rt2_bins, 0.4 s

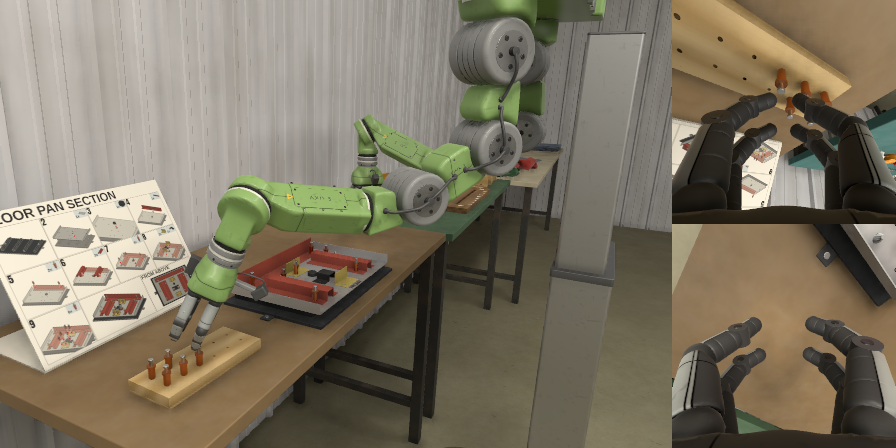R 494 -196 969, 0 0 -100, 73 69 -1, 43, tips 19 -30 147, 18 30 147, -18 29 146, -18 -29 146. L 459 596 935, 37 19 -91, -46 89 0, 15, tips 19 15 147, 18 -15 147, -18 -15 147, -18 15 146. Base. Camera -124 1178 1352, 45 -85 -27, -88 -47 2

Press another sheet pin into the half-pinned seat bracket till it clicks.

0 128 128 128 128 128 128 168 128 128 128 128 128 128 128 128 128 128 128 128 129 127 125 128 128 128 225 128 128 128 128 128 128 128 128 128 128 128 128 128 128 128
